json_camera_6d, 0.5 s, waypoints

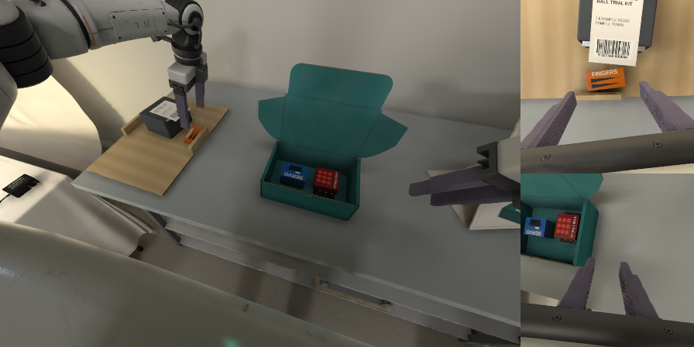R 321 40 379, -19 25 95, 91 40 8, 39. L -212 -189 625, -20 56 80, 22 -77 60, 100. Base. Head 17 52. Camera 484, 0 -62 -79
{"right": {"position": [0.321, 0.040, 0.379], "rotation": [0.356, -0.882, 0.309, 0.914, 0.397, 0.082], "gripper": 0.039}, "left": {"position": [-0.212, -0.189, 0.625], "rotation": [-0.954, -0.298, -0.030, 0.222, -0.770, 0.599], "gripper": 0.100}, "base": [0.000, 0.000, 0.000], "head": [0.298, 0.908]}

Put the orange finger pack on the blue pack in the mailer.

{"right": {"position": [0.321, 0.040, 0.379], "rotation": [0.356, -0.882, 0.308, 0.914, 0.397, 0.082], "gripper": 0.039}, "left": {"position": [-0.230, -0.143, 0.690], "rotation": [-0.952, -0.304, -0.025, 0.229, -0.768, 0.598], "gripper": 0.100}, "base": [0.000, 0.000, 0.000], "head": [0.296, 0.907]}
